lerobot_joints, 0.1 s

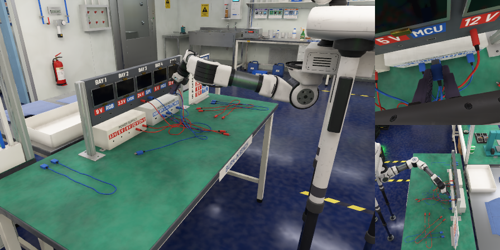R joints -26 102 93 85 -76 -72 -61, 901 -176 169, 50 -3 -86, -4 -100 2, 19. Torso joints 612. Base. Camera 165 1074 587, 42 -82 -39, -89 -46 -1
{"j1.pos": -25.9, "j2.pos": 101.9, "j3.pos": 92.6, "j4.pos": 85.1, "j5.pos": -76.4, "j6.pos": -71.8, "j7.pos": -61.3, "grip.pos": 17, "t1.pos": 612.0, "forward.pos": 0.0, "left.pos": 0.0, "turn_left.pos": 0.0}

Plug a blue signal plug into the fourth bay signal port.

{"j1.pos": -23.9, "j2.pos": 100.9, "j3.pos": 92.7, "j4.pos": 80.7, "j5.pos": -76.1, "j6.pos": -70.9, "j7.pos": -57.7, "grip.pos": 9, "t1.pos": 612.1, "forward.pos": 0.2, "left.pos": 0.0, "turn_left.pos": 0.0}
